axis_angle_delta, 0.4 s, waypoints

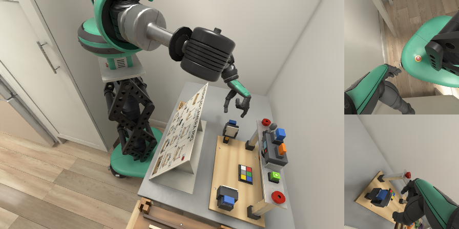R 366 -438 1014, -37 -37 -85, 71 -70 0, 36, tips 15 12 124, 15 82 126, 6 44 74, -10 40 66, -21 39 59. L 70 271 516, -64 5 -76, -74 23 64, 96, tips 15 12 123, 21 -106 124, 4 -106 125, -13 -107 122, -28 -104 102. Base. Camera -77 -771 1484, 28 64 -72, 92 -38 3

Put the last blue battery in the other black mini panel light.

right position: -3.3 0.4 8.5; rotation: -0.18 0.56 -0.81 11.9; gripper: 3.5; thumb: 0.0 0.0 0.0; index: 0.0 0.0 0.0; middle: 0.0 0.0 0.0; ring: 0.0 -0.1 0.0; little: 0.0 0.1 -0.1
left position: 0.0 0.0 0.0; thumb: 0.0 0.0 0.0; index: 0.0 0.0 0.0; middle: 0.0 0.0 0.0
